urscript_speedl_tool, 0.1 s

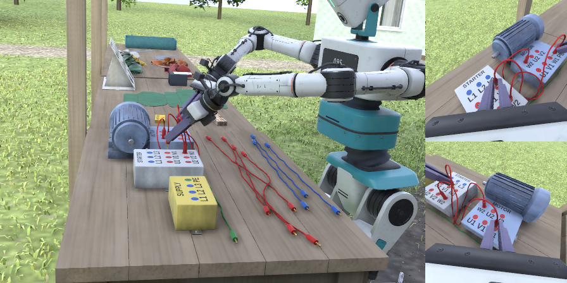R -83 425 1696, -58 72 -39, -56 0 83, 11. L -98 424 1439, -63 71 31, 44 0 90, 11. Base. Camera 1369, 2 29 96, 100 -7 0

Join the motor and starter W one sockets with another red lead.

speedl(in_tool([0.000, 0.000, 0.000, 0.00, 0.00, 0.00]), a=5) # right
rq_move(254) # right
speedl(in_tool([0.000, -0.004, 0.006, 0.00, 0.00, 0.00]), a=5) # left
rq_move(255) # left
set_base([0.000, 0.000, 0.00])
